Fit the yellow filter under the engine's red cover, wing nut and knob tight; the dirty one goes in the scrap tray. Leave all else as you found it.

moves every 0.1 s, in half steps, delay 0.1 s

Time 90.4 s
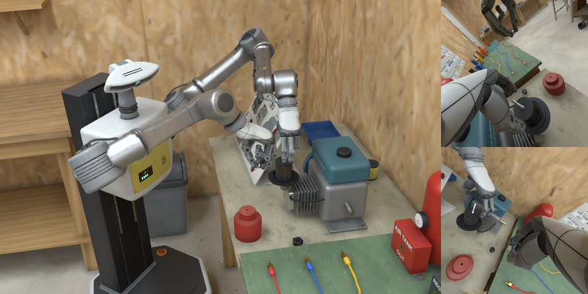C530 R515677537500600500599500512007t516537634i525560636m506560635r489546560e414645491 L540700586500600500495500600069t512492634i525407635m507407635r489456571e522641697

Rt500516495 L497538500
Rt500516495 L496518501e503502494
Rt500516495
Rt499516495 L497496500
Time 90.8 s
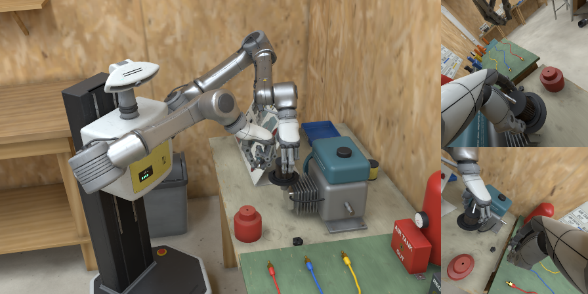C530 R515678537500600500599500512007t516537634i525560636m506560635r489546560e414645491 L540709586500600500495500600069t512492634i525407635m507407635r489456571e524644697

R499498501t499516495
Rt499516495
Rt499516495
Rt499516495 L496496499
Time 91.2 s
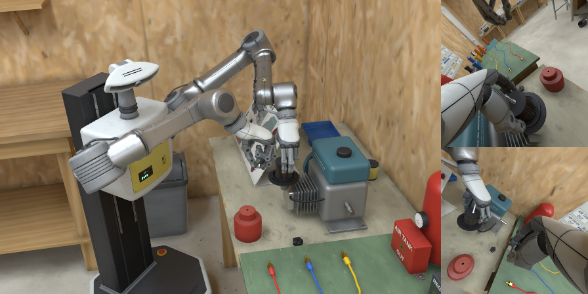C530 R515678537500600500599500512007t516537634i525560636m506560635r489546560e414645491 L540709586500600500495500600069t512492634i525407635m507407635r489456571e524644697

R499498501t499516495 L493494499
Rt499516495 L493496499
Rt499516495 L496498499
Rt499516495
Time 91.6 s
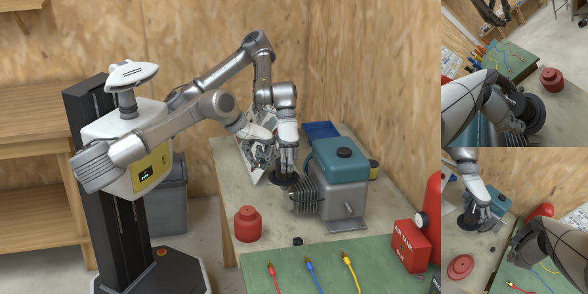C530 R515678537500600500599500512007t516537634i525560636m506560635r489546560e415645491 L539708586500600500495500600069t512492634i525407635m507407635r489456571e523643697

Rt499516495
Rt499516495
Rt499516495 Lt501496500i500504500m500504500
Rt499516495m500493497 Lt501495500i500505500m500505500
Rt498516495 Li500505500m500505500
Rt498516495 Lt501496500i500505500m500505500
